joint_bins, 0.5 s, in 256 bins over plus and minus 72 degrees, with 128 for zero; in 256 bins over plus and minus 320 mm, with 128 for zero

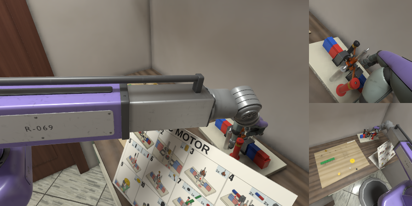R joints 20 84 159 21 -52 -36, 757 -181 125, 0 0 -100, 99 14 0, 93, tips 15 -10 122, 24 104 119, 6 104 123, -9 32 78, -18 32 70. Torso joints 696. Base. Camera 282 -422 584, 41 72 -57, 86 -51 -3

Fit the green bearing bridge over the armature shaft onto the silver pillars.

121 132 118 122 127 139 200 128 133 128 128 123 130 128 122 128 128 128 128 128 128 128 128 128 128 128
